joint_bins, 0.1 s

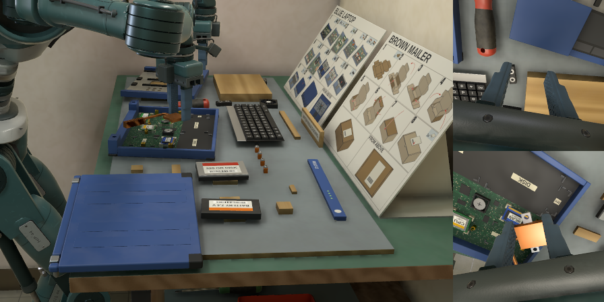R joints 85 59 -95 130 -99 84 -130, 345 -208 98, 2 1 -100, 36 -93 0, 35. L joints 101 28 -110 88 -79 75 -146, 506 123 123, 0 0 -100, 38 92 0, 44. Torso joints 419. Base. Camera 3 -1402 506, 33 87 -37, 94 -34 3

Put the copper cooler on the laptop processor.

127 114 128 129 128 129 117 52 128 128 128 128 128 128 128 101 128 128 128 128
